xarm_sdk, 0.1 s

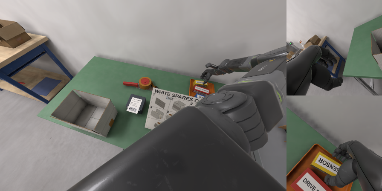R 223 -760 72, -7 19 -98, 71 -69 -18, 55, tips 15 12 125, 21 81 125, 4 83 125, -12 83 122, -27 85 109. L 421 417 336, 32 -11 -94, -88 32 -34, 40, tips 15 -20 125, 21 -74 125, 4 -75 125, -12 -74 121, -27 -77 109. Base. Head -34 57. Camera 48 -40 675, 46 -30 -84, -55 -83 0
right.set_servo_cartesian([222.9, -760.3, 72.4, -169.5, -5.1, 44.9])
right.set_gripper_position(490)
right.move_thumb(15.0, 11.9, 124.7)
right.move_index(20.9, 81.3, 125.3)
right.move_middle(4.1, 83.3, 125.1)
right.move_ring(-12.3, 83.2, 121.7)
right.move_little(-27.4, 84.8, 109.3)
left.set_servo_cartesian([420.6, 416.9, 336.1, -160.1, 0.3, -110.0])
left.set_gripper_position(351)
left.move_thumb(15.1, -19.6, 124.7)
left.move_index(20.9, -73.8, 125.2)
left.move_middle(4.3, -74.7, 125.1)
left.move_ring(-12.4, -74.3, 121.5)
left.move_little(-27.5, -77.1, 109.4)
base.move(0.0, 0.0, 0.0)
head.move(-33.6, 56.8)

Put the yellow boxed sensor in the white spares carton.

right.set_servo_cartesian([224.5, -757.7, 50.0, -170.2, -5.2, 45.0])
right.set_gripper_position(464)
right.move_thumb(14.9, 12.4, 124.7)
right.move_index(20.9, 81.0, 125.3)
right.move_middle(4.1, 82.7, 125.1)
right.move_ring(-12.4, 83.5, 121.6)
left.set_servo_cartesian([420.7, 416.7, 336.1, -160.1, 0.3, -110.0])
left.move_thumb(15.2, -19.7, 124.7)
left.move_ring(-12.3, -73.6, 121.2)
left.move_little(-27.5, -77.2, 109.4)
